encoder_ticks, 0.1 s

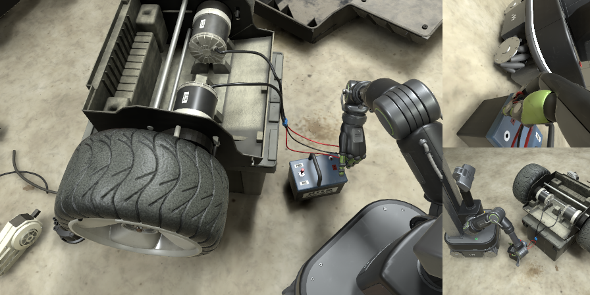R joints 131 0 -27 101 -143 79 -25, 355 -215 138, 15 28 -95, -88 48 0, 0, tips 27 45 113, 24 71 114, 6 50 63, -12 48 56, -37 112 79. Torso joints 27. Camera 172 295 1119, 42 -23 -88, -63 -77 -10
3536,2044,1743,3193,423,2948,1762,0,27,45,113,24,71,114,6,50,63,-12,48,56,-37,112,79,27

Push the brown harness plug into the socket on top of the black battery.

3525,2014,1748,3187,425,2942,1797,0,28,66,102,23,57,112,6,50,63,-12,48,57,-37,112,79,27
